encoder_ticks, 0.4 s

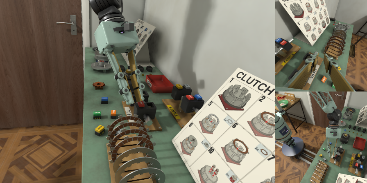R joints -8 48 96 -61 44 127, 926 -74 125, 24 -58 -78, -94 -35 -2, 27. Torso joints 152. Camera 783 -545 403, 28 84 -47, 96 -25 11
1951,2592,3142,1354,2550,3493,27,152

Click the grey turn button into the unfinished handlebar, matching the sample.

1995,2544,3309,1038,2371,3597,27,152
